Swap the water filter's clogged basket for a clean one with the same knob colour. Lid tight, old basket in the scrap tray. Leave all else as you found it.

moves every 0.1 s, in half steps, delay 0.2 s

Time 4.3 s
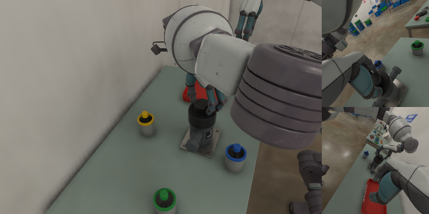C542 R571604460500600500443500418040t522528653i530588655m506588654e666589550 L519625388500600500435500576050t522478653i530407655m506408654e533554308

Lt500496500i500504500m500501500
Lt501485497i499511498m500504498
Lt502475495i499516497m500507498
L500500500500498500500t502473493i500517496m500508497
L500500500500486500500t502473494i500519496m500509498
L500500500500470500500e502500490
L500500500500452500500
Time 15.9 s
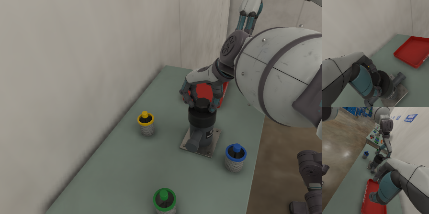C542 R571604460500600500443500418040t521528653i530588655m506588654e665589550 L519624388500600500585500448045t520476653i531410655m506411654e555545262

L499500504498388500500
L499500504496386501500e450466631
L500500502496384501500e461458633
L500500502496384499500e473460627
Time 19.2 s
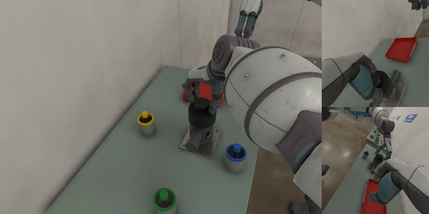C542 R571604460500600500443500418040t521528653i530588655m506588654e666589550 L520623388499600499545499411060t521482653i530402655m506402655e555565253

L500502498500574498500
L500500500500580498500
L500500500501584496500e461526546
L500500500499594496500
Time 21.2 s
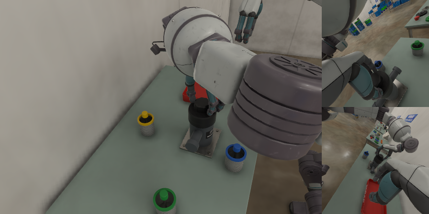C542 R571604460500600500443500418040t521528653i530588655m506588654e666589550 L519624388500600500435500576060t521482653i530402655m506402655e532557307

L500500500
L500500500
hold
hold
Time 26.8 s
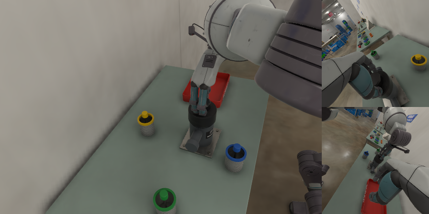C542 R571604460500600500443500418040t521528653i530588655m506588654e666589550 L519623388500600500552500586051t522478653i530406654m505408655e540539303

L502498500502612498500t500502500i500497500m500495499
L502500498502616500500m500499500e522562370
L502502498502612500500m500501500
L500502498504608499500i500501500e540562373
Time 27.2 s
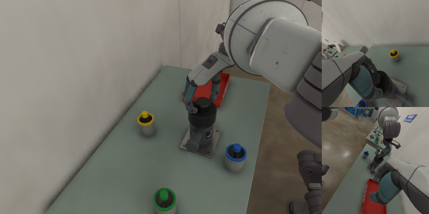C542 R571604460500600499443499418040t521528653i530588655m506588654e666589550 L520623389501600499597500526061t522482653i530402655m506401654e544544284

L500500498504602499500
L502498498504594499500
L502500498504588499500e536546425
L500500498504582499500
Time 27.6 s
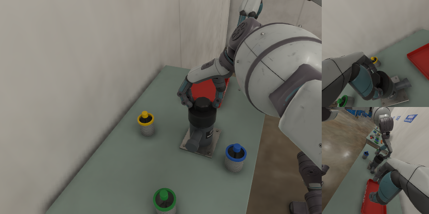C542 R571604460500600500443500418040t521528653i530588655m506588654e666589550 L520623389500600498589499455060t522482653i530402655m506402654e551556262

L498502498504576499500
L498502500502572498500e511528474
L498500500502570498500e501536486
L500500500503572496500e488552498
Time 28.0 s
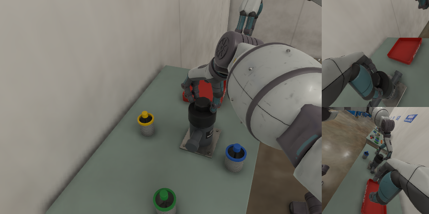C542 R571604460500600500443500418040t521528653i530588655m506588654e666589550 L520623388499600499551500414060t522482653i530402655m506402654e555563253

L500502498501572496500
L498502498501574496500
L500500500500578498500
L500500500500584498500
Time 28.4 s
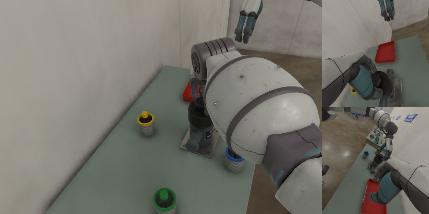C542 R571604460500600500443500418040t521528653i530588655m506588654e666589550 L520623388499600500502500400060t522482653i530402655m506402654e552572255

L500500500498594498500e452526564
L498502500499602496500
L500500502499610496500e441516599
L500502502498614498500e444508608
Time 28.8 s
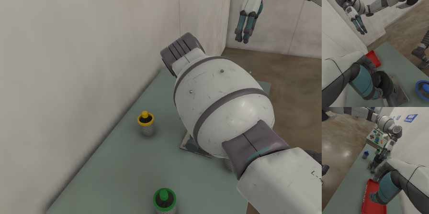C542 R571604460500600500443500418040t521528653i530588655m506588654e666589550 L520623388499600501441500420060t522482653i530402655m506402654e543578266

L500498502496616499500e451488611
Re498504500 L500500502496616499500e457484612
L500500502496616499500e466472606
L498504502496616499500e478440596
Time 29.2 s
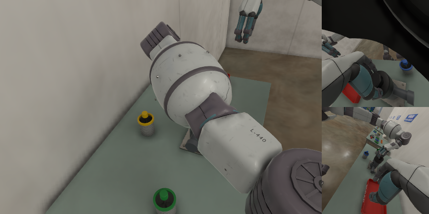C542 R571604460500600500443500418040t521528653i530588655m506588654e666588550 L520623388499600502400499499060t522482653i530402655m506402654e533578287

L498498502496616501500e496392589
L500498500496614501500e508380579
L502496500496580501500e511416551
hold
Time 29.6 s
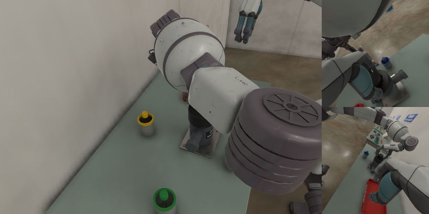C542 R571604460500600500443500418040t521528653i530588655m506588654e665589550 L519624388500600502424499565060t522482653i530402655m506402654e531561304

hold
L496498497498500500500
hold
Lt500499500i500501500m500501500
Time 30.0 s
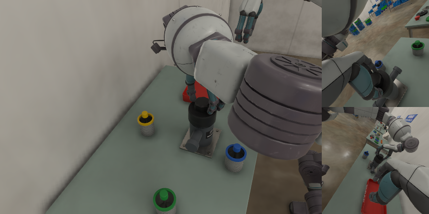C542 R571604460500600500443500418040t521528653i530588655m506588654e665590550 L519624388500600500435500576060t522482653i530402655m506402654e532557307

L502500500500498500500t500495500i500505500m500504500e502492500
L500502500500496500500i500505500m500505500e504486501
L498500500500496500500t500495500i500505500m500505500e505480505
L498502500500496500500t500496500i500501500m500505500e508476503
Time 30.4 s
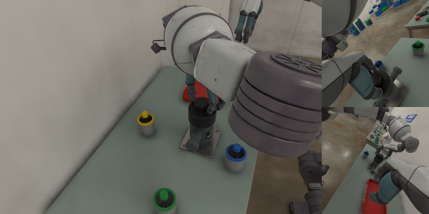C542 R571604460500600500443500418040t521528653i530588655m506588654e666589550 L519623388500600500434500575053t522479653i530406655m506405654e532555307

L500500500500494500500t500501500m500505500
L500500500500492500500t500499500i500502500m500501500
L500502500500476500500t501487498i500509498m500502499
L500502500500456500500t502477495i500515497m500505498e503500482
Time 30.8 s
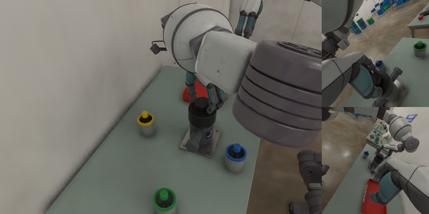C542 R571604460500600500443500418040t521528653i530588655m506588654e666589550 L519623388500600500431500572050t521478653i530407655m506409655e533552307

L500500498500426500500t503473494i499518496m500508498
L502500498502402500500
L502500498502388500500t504473494i499519496m500508498e515518419
L502500498502386500500
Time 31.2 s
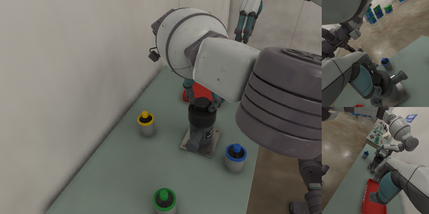C542 R571604460500600500443500418040t521528653i530588655m506588654e666589550 L519624388500600500405500532046t521475653i530409654m506410654e534554300

L504500501500386500500e526542389
L504500501502384500500
L504500499504384501500e549510389
L504500501504386501500e562480395
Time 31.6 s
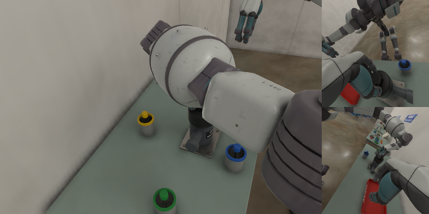C542 R571604460500600500443500418040t521528653i530588655m506588654e666589550 L519623388500600498412499452045t521476653i530409654m505412654e539560280

L504500501502392500500
L504500501502400500500e560462430
L504500501504412501500
L504500503504426503500e549444468
